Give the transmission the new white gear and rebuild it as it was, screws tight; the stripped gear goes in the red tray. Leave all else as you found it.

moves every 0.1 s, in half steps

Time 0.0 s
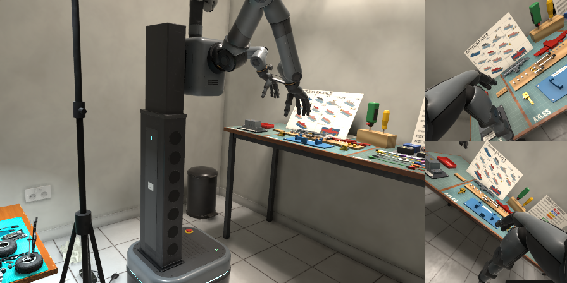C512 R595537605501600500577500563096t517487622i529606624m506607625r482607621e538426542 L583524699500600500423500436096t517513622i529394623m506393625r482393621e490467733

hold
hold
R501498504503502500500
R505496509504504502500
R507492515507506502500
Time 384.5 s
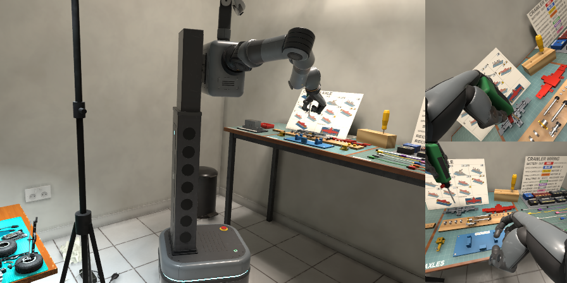C512 R621538634477584549597516518006t517530608i525563609m506543575r487540567e569470527 L645515706508600498408506460036t518482623i526430624m506431624r484413621e550473755

B529498426
R497498500 B529498427
B528498430
B526498435
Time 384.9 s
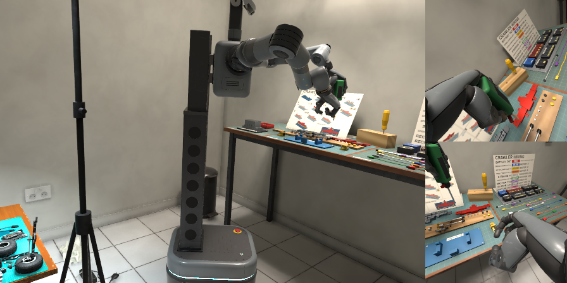C512 R631538605489584553599516494006t517530608i525563609m506543575r487540567e555470515 L671515670507600496402506484036t518482623i526430624m506431624r484413621e586473742

B523499444
B518499456
B513499470
R497496505 L495496507 B507500483
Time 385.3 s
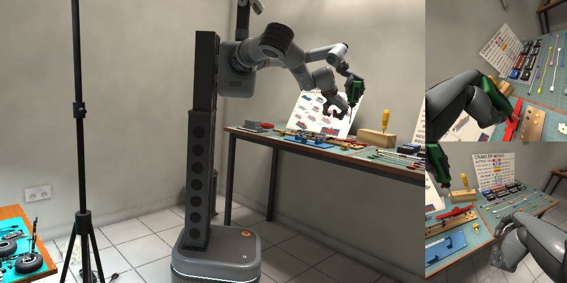C512 R633538591495584554597516483006t517530608i525563609m506543575r487540567e545470510 L681515650506600496400506495036t518482623i526430624m506431624r484413621e608473730

L495496507
R498498504
hold
hold
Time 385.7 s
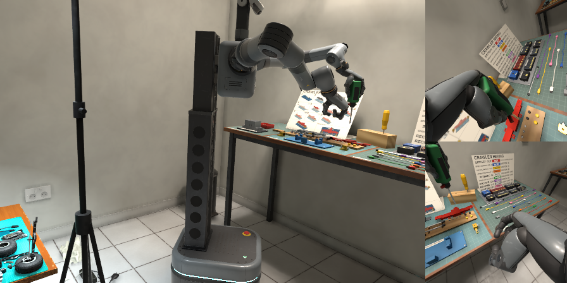C512 R633538591496584554597516482006t517530608i525563609m506543575r487540567e545470509 L681515650507600495400506496036t518482623i526430624m506431624r484413621e609473730

hold
L521500514500496500500
L542502530500494500500
L564502548500490500500
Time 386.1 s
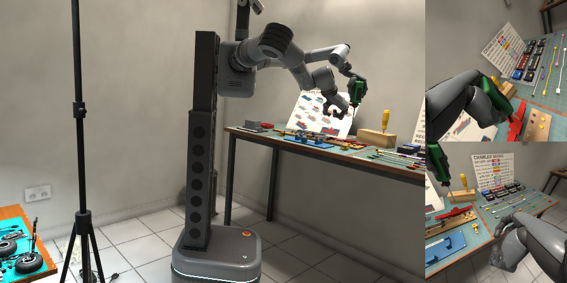C512 R633538590496584554597516482006t517530608i525563609m506543575r487540567e545470509 L687516654507600496400506493036t518482623i526430624m506431624r484413621e609473730

L580502559500484500500
L590502564500482500500
L591502563499480498500
L590502561499478498500
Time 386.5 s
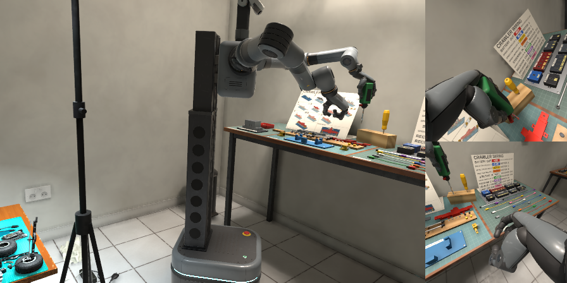C512 R633538590496584554597516482006t517530608i525563609m506543575r487540567e545470509 L706517667507600496402506479036t518482623i526430624m506431624r484413621e612475726

L588504562500478497500
L583518559502474499500
L574532554502472499500
R500500500 L545530531500482497500
